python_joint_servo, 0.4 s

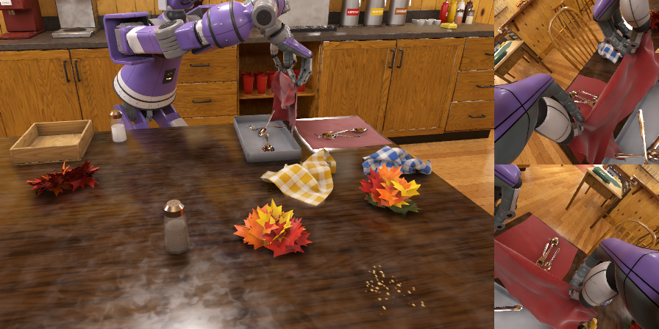R joints 129 14 -71 45 93 -73 -23, 700 -33 974, 0 0 -100, 59 80 0, 0, tips 16 45 122, 20 57 126, 4 53 124, -12 50 122. L joints 147 27 -98 101 73 -93 96, 571 69 973, 0 0 -100, -91 -40 0, 0, tips 15 -45 121, 21 -57 125, 5 -55 124, -13 -54 122. Torso joints 292. Base. Camera 1350 -999 1258, -59 68 -44, 75 66 0
right.servo_j([2.251, 0.245, -1.240, 0.794, 1.623, -1.273, -0.404])
right.gripper.move(0.000)
right.move_thumb(0.016, 0.045, 0.122)
right.move_index(0.020, 0.057, 0.126)
right.move_middle(0.004, 0.053, 0.124)
right.move_ring(-0.012, 0.050, 0.122)
left.servo_j([2.568, 0.471, -1.706, 1.771, 1.281, -1.623, 1.679])
left.gripper.move(0.000)
left.move_thumb(0.015, -0.045, 0.121)
left.move_index(0.021, -0.057, 0.125)
left.move_middle(0.005, -0.055, 0.124)
left.move_ring(-0.013, -0.054, 0.122)
torso.move(0.292)
base.move(0.000, 0.000, 0.000)

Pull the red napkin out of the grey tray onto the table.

right.servo_j([2.260, 0.278, -1.228, 0.812, 1.630, -1.297, -0.414])
right.move_thumb(0.018, 0.063, 0.114)
right.move_index(0.020, 0.042, 0.120)
right.move_middle(0.004, 0.047, 0.122)
right.move_ring(-0.012, 0.051, 0.122)
left.servo_j([2.593, 0.425, -1.708, 1.743, 1.311, -1.630, 1.691])
left.move_thumb(0.018, -0.061, 0.114)
left.move_index(0.021, -0.045, 0.120)
left.move_middle(0.004, -0.052, 0.122)
